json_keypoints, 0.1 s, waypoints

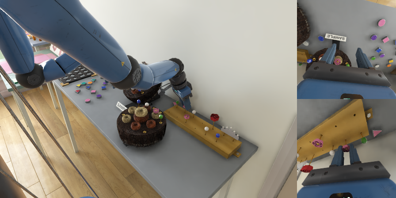R 664 -60 71, 33 -9 -94, 25 97 0, 22. L 429 236 147, 7 0 -100, -5 100 0, 63. Camera 59 -595 620, 49 68 -54, 80 -59 -2
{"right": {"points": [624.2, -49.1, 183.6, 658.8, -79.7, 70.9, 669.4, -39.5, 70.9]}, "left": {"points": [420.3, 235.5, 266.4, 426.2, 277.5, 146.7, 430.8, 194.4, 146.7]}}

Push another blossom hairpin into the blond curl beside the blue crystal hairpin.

{"right": {"points": [616.2, -42.8, 223.6, 651.7, -70.3, 111.0, 660.3, -37.0, 110.8]}, "left": {"points": [419.8, 234.6, 267.2, 425.5, 276.8, 147.5, 430.5, 193.7, 147.4]}}
